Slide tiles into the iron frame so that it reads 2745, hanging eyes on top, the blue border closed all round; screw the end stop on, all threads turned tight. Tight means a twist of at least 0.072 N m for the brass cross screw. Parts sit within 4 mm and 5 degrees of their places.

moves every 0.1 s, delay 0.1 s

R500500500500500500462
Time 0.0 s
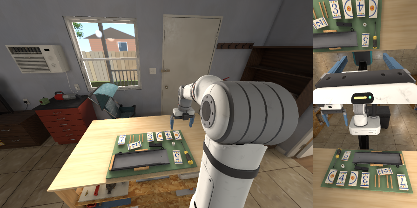C529 R535611379500600501599500516110e529525290

R499502502
R496507506
R492515513
R487525521
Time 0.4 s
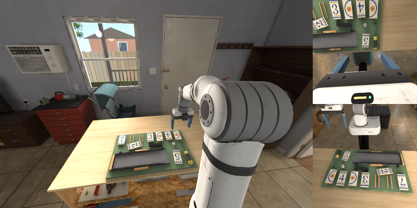C529 R533614381500600501599500516089e529525293

R483534530500501500500
R479541535
R477544538
R476545539
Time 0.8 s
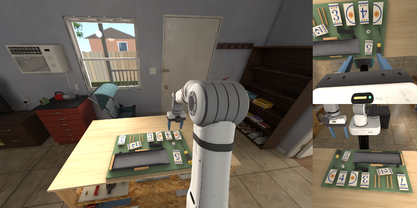C529 R525629394500600500599500515072e527531310

R476545539500501500500
R477545539
R477545539
R477545539
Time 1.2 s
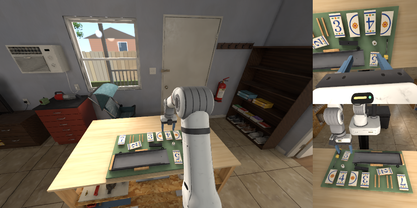C529 R516647410500600499599500514072e523542330

R477545538501501500500
R477544538
R479541534
R482538530
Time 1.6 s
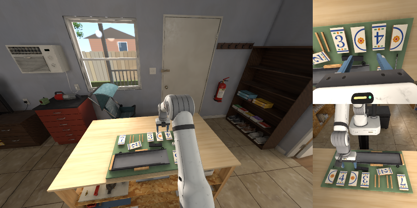C529 R508663423500600500599500513072e519554342

R487530521
R493521513
R497511506
R499504502
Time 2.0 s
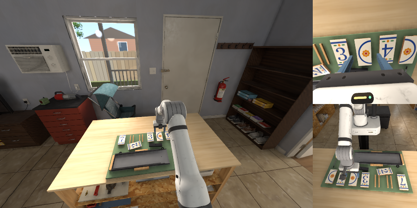C529 R503674431500600500599500513072e515567353

hold
hold
hold
R500504499500501500500
R499509497
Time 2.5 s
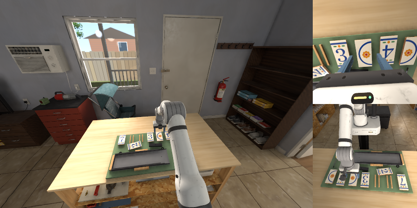C529 R503674431500600500599500513072e515567353

R499515496
R499517497
R499516498
R499512499
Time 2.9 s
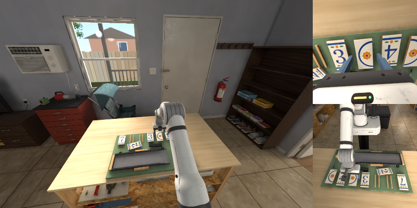C529 R503680430500600500599500512072e515569354

R500506500
R500502500
hold
R500500499500500500473
